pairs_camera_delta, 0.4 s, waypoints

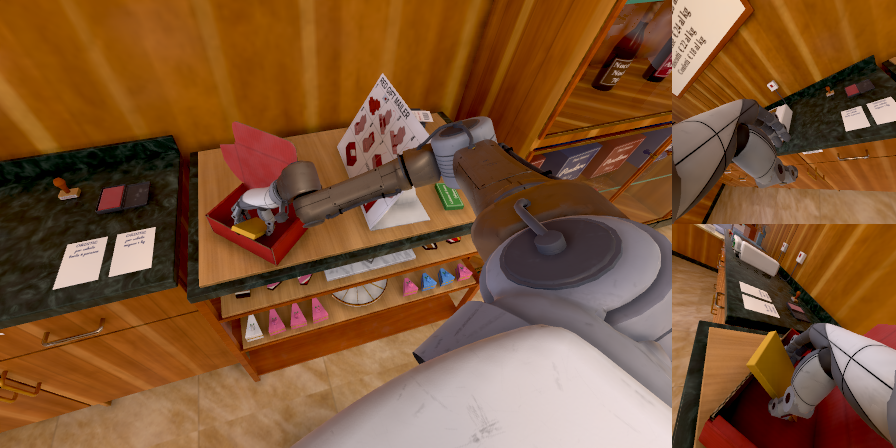R -223 9 833, -19 66 73, -93 -36 8, 60, tips 12 10 134, 25 85 135, 6 87 136, -11 84 131. L -666 157 283, -14 50 85, 65 70 -31, 40, tips 14 -22 134, 25 -79 136, 6 -78 135, -11 -79 132. Base. Head -36 50. Camera 720, 0 -65 -76

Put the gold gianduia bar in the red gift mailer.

R: position x=+0 y=-8 z=-1 rotation rx=-0.2 ry=+12.0 rz=+11.1 grip=-15 thumb thumb_x=-1 thumb_y=+15 thumb_z=-1 index index_x=-1 index_y=-8 index_z=-1 middle middle_x=+0 middle_y=-5 middle_z=-1 ring ring_x=+0 ring_y=-1 ring_z=+0 | L: position x=+0 y=+0 z=+0 rotation rx=+0.0 ry=+0.0 rz=+0.0 grip=+1 thumb thumb_x=-1 thumb_y=+0 thumb_z=+0 index index_x=-1 index_y=+0 index_z=+0 middle middle_x=+0 middle_y=+0 middle_z=+0 ring ring_x=+0 ring_y=+0 ring_z=+0 | base forward=+0 left=+0 turn_left=+0.0
